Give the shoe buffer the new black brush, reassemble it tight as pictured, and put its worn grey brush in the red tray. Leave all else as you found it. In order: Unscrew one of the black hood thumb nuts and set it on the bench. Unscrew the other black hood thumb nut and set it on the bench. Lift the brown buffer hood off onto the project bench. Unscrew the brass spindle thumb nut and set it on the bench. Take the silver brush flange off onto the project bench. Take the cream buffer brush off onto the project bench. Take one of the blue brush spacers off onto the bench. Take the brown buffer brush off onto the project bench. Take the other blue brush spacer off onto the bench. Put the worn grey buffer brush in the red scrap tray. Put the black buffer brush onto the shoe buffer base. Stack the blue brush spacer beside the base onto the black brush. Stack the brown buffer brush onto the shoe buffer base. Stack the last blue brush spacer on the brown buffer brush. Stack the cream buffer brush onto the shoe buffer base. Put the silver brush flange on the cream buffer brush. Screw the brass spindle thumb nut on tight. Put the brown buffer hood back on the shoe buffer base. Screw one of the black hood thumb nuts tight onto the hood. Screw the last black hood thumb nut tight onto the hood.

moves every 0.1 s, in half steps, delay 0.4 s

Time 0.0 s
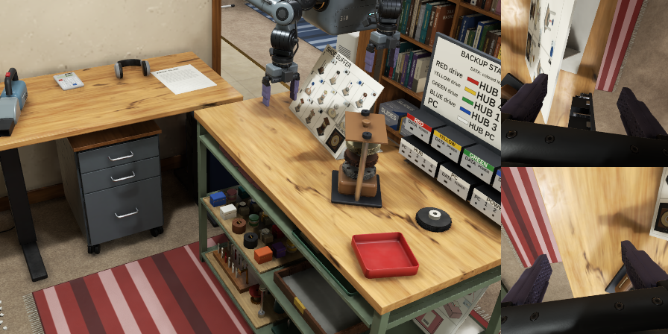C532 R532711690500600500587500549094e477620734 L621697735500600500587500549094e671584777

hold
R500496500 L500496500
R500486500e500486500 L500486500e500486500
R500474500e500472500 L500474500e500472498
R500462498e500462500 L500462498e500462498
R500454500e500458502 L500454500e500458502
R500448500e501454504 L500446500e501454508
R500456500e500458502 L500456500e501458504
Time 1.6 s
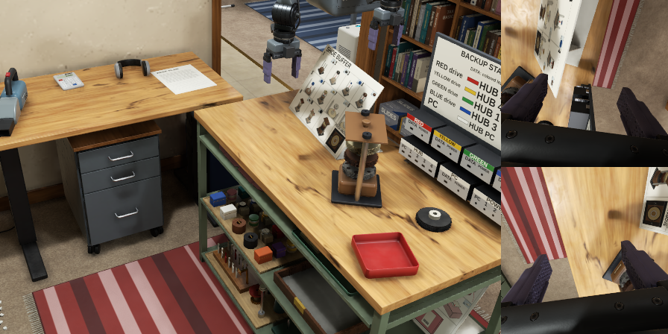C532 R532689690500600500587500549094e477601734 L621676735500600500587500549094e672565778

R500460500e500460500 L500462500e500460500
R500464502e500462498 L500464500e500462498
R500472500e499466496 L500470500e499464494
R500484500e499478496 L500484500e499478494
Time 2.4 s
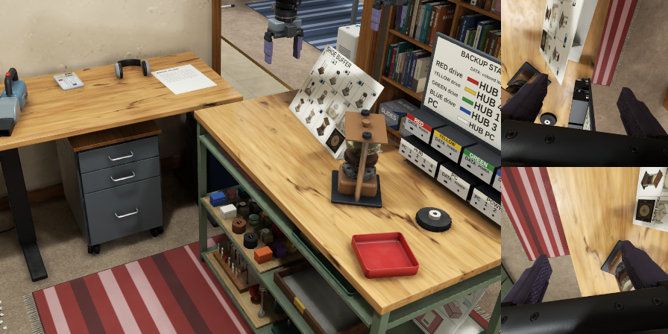C532 R532673690500600500587500549094e477583734 L621659735500600500587500549094e672548777

hold
B500499500
B500496501
B500490502
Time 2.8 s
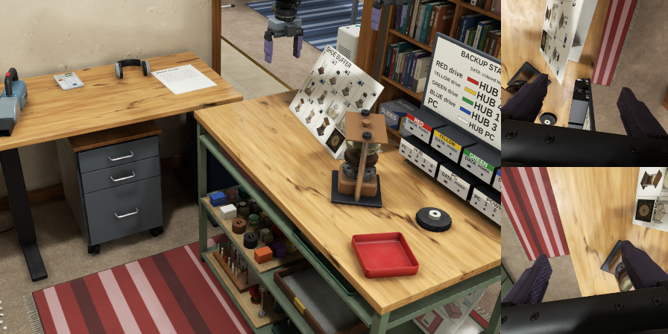C532 R532673690500600500587500549094e477583734 L621659735500600500587500549094e671547777

B500484504
B501479505
B501474506
B501469508
B501464509
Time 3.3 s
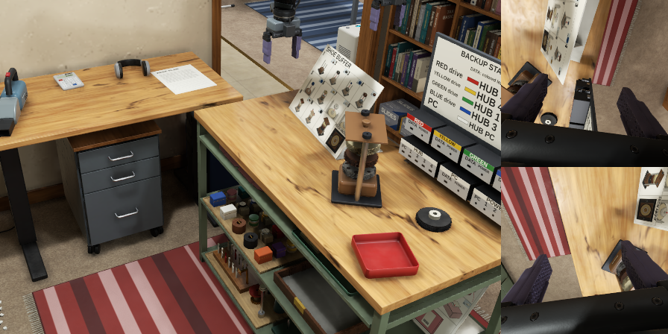C532 R530673689500600500587500549094e476583732 L619659734500600500587500549094e670547776

B501459510
B501454511
B501450512
B501447512
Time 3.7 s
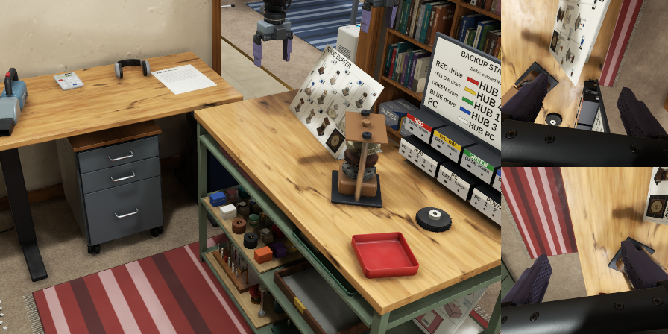C532 R522673681500600500586500551094e468583724 L610659728500600500586500551094e661547772

B502443513
B502440514
B502437516
B502435516
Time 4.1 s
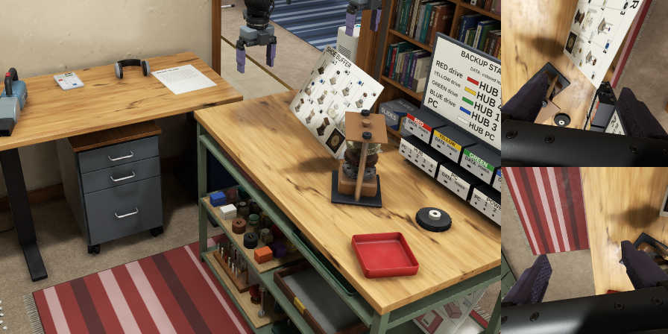C532 R509673668500600500584500554094e454583710 L595659718500600500584500554094e645547764

B502432516
B502430517
B502428517
B503428517
